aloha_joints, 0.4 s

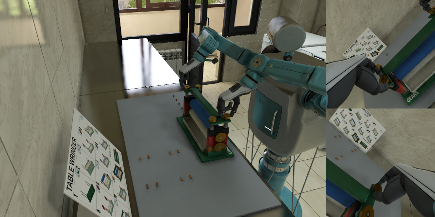R joints 132 41 -97 115 80 -84 77, 510 -153 214, 0 -1 -100, 100 -6 1, 11, tips 14 29 124, 16 66 125, 6 44 63. L joints 147 44 -108 127 88 -75 79, 451 148 214, 0 0 -100, -100 6 0, 11, tips 16 -29 124, 15 -66 125, 7 -44 64. Torso joints 241. Base. Camera 889 865 713, -21 -84 -50, -97 25 -2
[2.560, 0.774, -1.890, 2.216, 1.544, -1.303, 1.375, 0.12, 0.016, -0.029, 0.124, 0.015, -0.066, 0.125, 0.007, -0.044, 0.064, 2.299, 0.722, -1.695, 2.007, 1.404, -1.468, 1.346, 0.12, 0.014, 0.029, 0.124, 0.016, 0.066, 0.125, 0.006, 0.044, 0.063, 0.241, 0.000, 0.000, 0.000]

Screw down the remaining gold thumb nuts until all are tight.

[2.587, 0.658, -1.912, 2.182, 1.571, -1.439, 1.676, 0.14, 0.016, -0.027, 0.124, 0.015, -0.067, 0.125, 0.007, -0.044, 0.065, 2.240, 0.809, -1.636, 1.995, 1.459, -1.329, 1.008, 0.14, 0.015, 0.027, 0.124, 0.016, 0.067, 0.125, 0.006, 0.044, 0.063, 0.241, 0.000, 0.000, 0.000]
